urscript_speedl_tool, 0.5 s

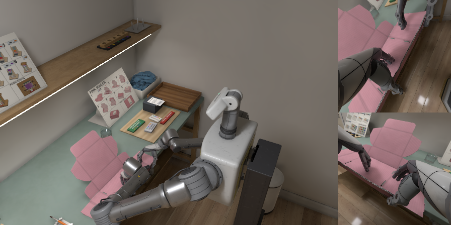R -107 1308 1313, -20 90 -39, -95 -9 29, 63, tips 12 11 134, 25 91 136, 7 90 136, -11 91 132. L -178 1318 1140, 10 97 -20, 48 -23 -84, 91, tips 11 -5 136, 25 -112 135, 8 -112 136, -12 -114 131. Base. Camera 2171, 1 58 82, 100 -2 0

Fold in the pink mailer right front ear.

speedl(in_tool([0.115, 0.108, 0.047, 0.00, 0.00, 0.00]), a=5) # right
rq_move(100) # right
set_thumb([0.000, 0.000, 0.000]) # right
set_index([0.000, 0.000, 0.000]) # right
set_middle([0.000, 0.000, 0.000]) # right
set_ring([0.000, 0.000, 0.000]) # right
speedl(in_tool([-0.014, 0.002, 0.001, 0.00, -0.05, 0.21]), a=5) # left
rq_move(0) # left
set_thumb([-0.005, 0.039, -0.010]) # left
set_index([0.000, 0.000, 0.000]) # left
set_middle([-0.017, -0.020, -0.010]) # left
set_ring([0.000, 0.000, 0.000]) # left
set_base([0.000, 0.000, 0.000])
